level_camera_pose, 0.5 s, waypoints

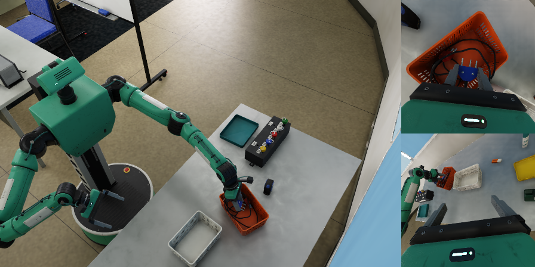R -414 1249 652, 80 59 -9, -41 44 -80, 110. L 112 1439 779, 29 92 -28, -33 -18 -93, 44. Camera 1535, -4 76 65, 100 5 0
R396812413580559491459544420110 L528860445529592472467482407044

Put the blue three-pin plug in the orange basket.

L529871449528593475452491413035
